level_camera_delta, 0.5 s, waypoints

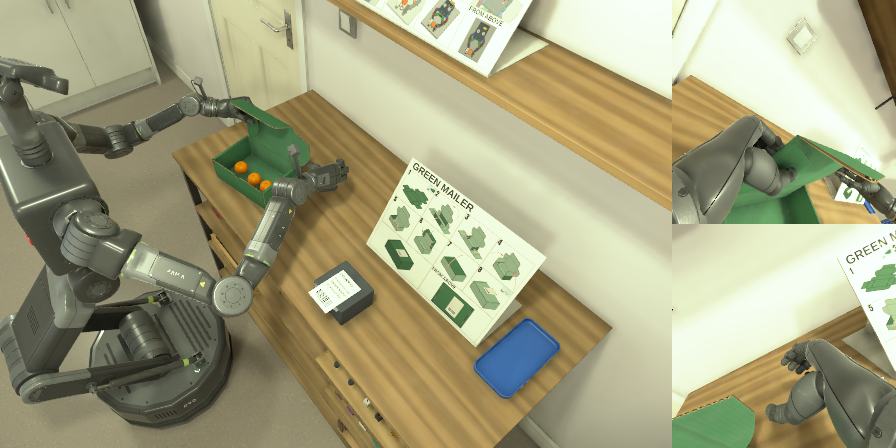R -35 951 1003, -8 49 87, 100 0 9, 63, tips 15 8 125, 21 86 125, 4 86 125, -12 86 122, -26 81 111. L -259 938 1205, 72 14 -68, -68 0 -73, 4, tips 15 -26 124, 22 -45 124, 4 -45 124, -12 -45 121, -27 -49 109. Base. Camera 1932, 0 78 63, 100 0 0

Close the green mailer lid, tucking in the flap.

R515498504505545498501t500500500m500500500r499500500l499503498 L500500500500500500496t501479493i498507497m501508495r500501500l500500500 B500500500
